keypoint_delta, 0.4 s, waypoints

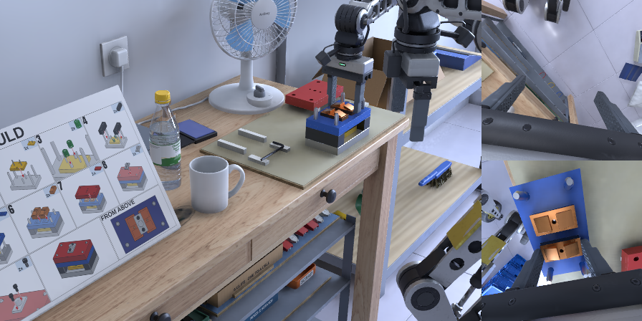R 250 657 1583, -1 100 0, -79 0 61, 60. L 275 471 1075, 0 100 0, 5 0 -100, 110. Base. Camera 754, 0 46 89, 100 0 0

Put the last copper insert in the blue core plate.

R500502500512500490488500509 L500500500 B500500500
